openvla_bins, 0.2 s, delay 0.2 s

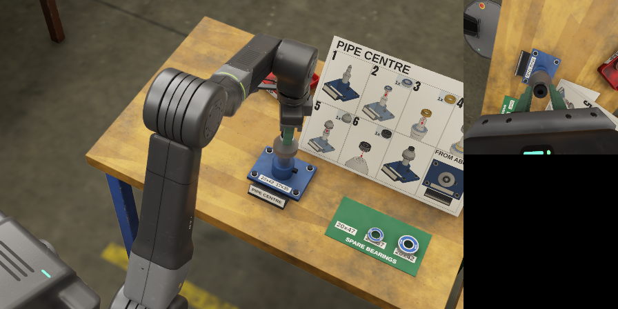R 126 -50 1404, -1 59 81, 4 -81 59, 35. Base. Camera 1266, 1 -59 -81

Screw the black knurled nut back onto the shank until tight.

128 128 128 128 128 128 0 128 128 128
